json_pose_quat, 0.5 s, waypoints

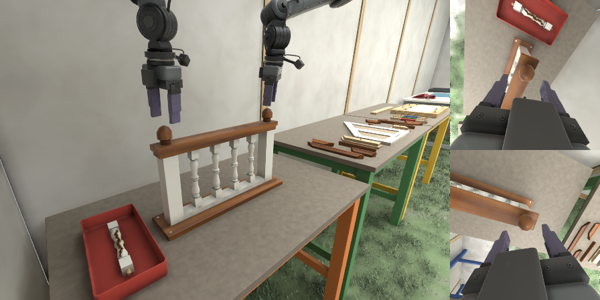R 432 -127 349, 12 -2 -99, 48 -88 7, 70. L 432 287 349, 11 -1 -99, 97 20 10, 70. Base. Camera -111 524 451, 74 -59 -33, -63 -78 -2
{"right": {"position": [0.432, -0.127, 0.349], "rotation": [0.025, 0.967, 0.248, 0.054], "gripper": 0.070}, "left": {"position": [0.432, 0.287, 0.349], "rotation": [0.047, 0.633, 0.772, 0.029], "gripper": 0.070}, "base": [0.000, 0.000, 0.000]}

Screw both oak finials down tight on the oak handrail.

{"right": {"position": [0.399, -0.121, 0.370], "rotation": [0.088, 0.881, 0.426, 0.186]}, "left": {"position": [0.400, 0.280, 0.369], "rotation": [0.183, 0.457, 0.865, 0.099]}}
